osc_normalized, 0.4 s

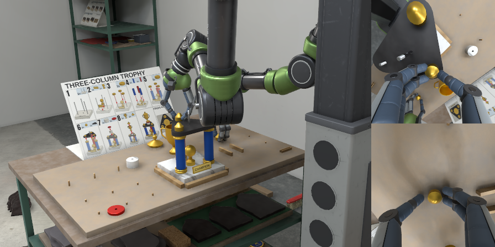R 604 -178 35, 0 1 -100, -98 18 1, 36, tips 0 -27 145, 12 26 147, -12 26 147. L 493 74 199, -1 0 -100, 80 60 0, 15, tips 0 16 144, 12 -19 146, -12 -14 145. Base. Camera -660 840 638, 78 -54 -32, -58 -82 -4

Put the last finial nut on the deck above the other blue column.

[0.000, -0.002, -0.001, 0.000, 0.000, 0.000, 0.43, 0.000, 0.000, 0.000, 0.000, 0.000, 0.000, 0.000, 0.000, 0.000, 0.007, -0.006, 0.001, 0.003, 0.001, -0.527, 1.00, 0.000, 0.000, 0.000, 0.000, 0.000, 0.000, 0.000, 0.000, 0.000, 0.000, 0.000, 0.000]
